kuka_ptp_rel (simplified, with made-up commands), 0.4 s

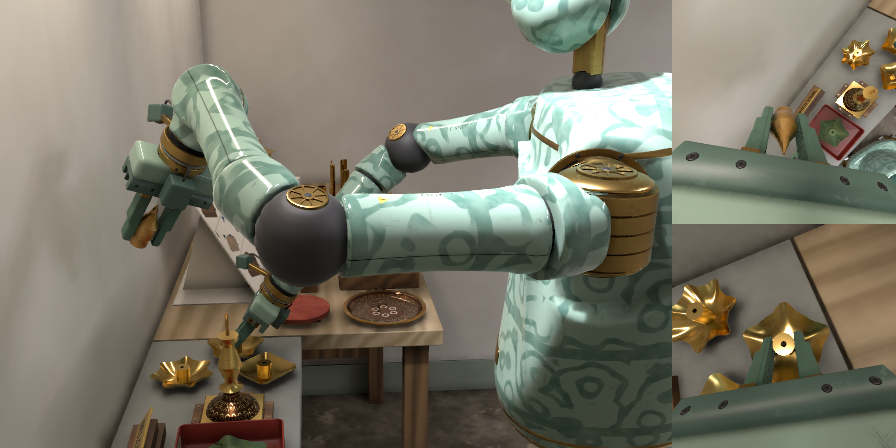R joints 83 32 -123 72 -153 32 76, 634 -251 28, 63 5 -77, 8 -100 1, 25. L joints 97 31 -74 90 -145 102 151, 612 139 377, 54 -9 -84, -70 -60 -39, 29. Torso joints 371. Base. Camera 161 1074 714, 19 -93 -31, -98 -20 -2

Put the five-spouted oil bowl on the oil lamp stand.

R: PTP_REL {A1 4.22, A2 2.04, A3 -0.48, A4 5.22, A5 2.01, A6 3.03, A7 -2.59}
R: GRIP(0.6)
L: PTP_REL {A1 0.00, A2 0.06, A3 0.01, A4 0.10, A5 0.00, A6 0.01, A7 0.03}
L: GRIP(0.0)
